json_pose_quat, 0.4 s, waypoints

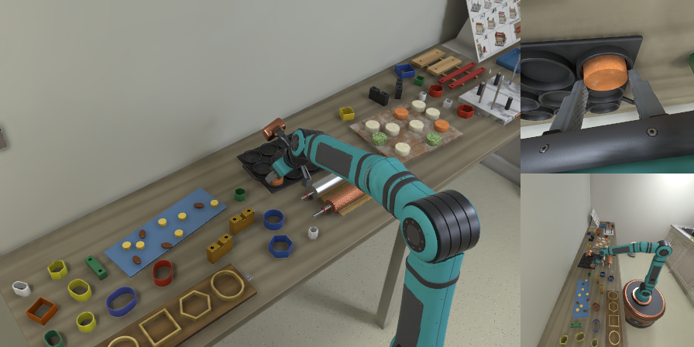R 636 -390 37, 52 -14 -84, 26 96 0, 49. Camera 79 742 1181, 35 -65 -67, -88 -48 0
{"arm": {"position": [0.636, -0.390, 0.037], "rotation": [0.276, 0.127, 0.952, -0.036], "gripper": 0.049}}

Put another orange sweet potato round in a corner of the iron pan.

{"arm": {"position": [0.636, -0.391, 0.033], "rotation": [0.276, 0.123, 0.953, -0.035], "gripper": 0.053}}
